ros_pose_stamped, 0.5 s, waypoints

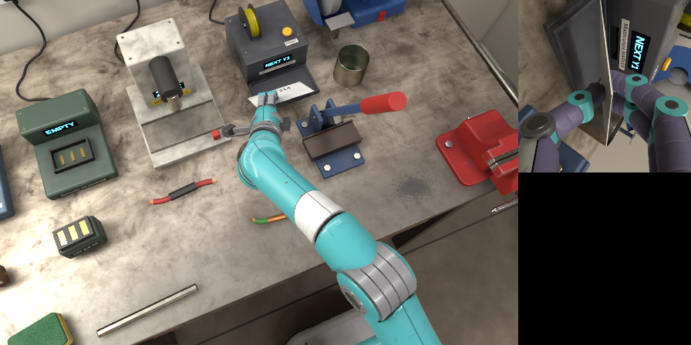R 689 38 81, 75 -42 -52, 57 0 82, 0, tips 0 -6 121, 10 6 123, -10 6 123. Camera 260 242 880, 34 -14 -93, -38 -92 0
pose: {position: {x: 0.6892, y: 0.0383, z: 0.0811}, orientation: {x: 0.682, y: 0.543, z: 0.185, w: 0.455}}
gripper: {position: 0.0000}
thumb: {thumb_x: 0.0000, thumb_y: -0.0058, thumb_z: 0.1213}
index: {index_x: 0.0097, index_y: 0.0062, index_z: 0.1228}
middle: {middle_x: -0.0097, middle_y: 0.0058, middle_z: 0.1228}

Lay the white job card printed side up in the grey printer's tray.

pose: {position: {x: 0.7043, y: 0.0128, z: 0.0659}, orientation: {x: 0.685, y: 0.538, z: 0.182, w: 0.456}}
thumb: {thumb_x: 0.0000, thumb_y: 0.0051, thumb_z: 0.1156}
index: {index_x: 0.0097, index_y: -0.0025, index_z: 0.1188}
middle: {middle_x: -0.0097, middle_y: -0.0033, middle_z: 0.1184}
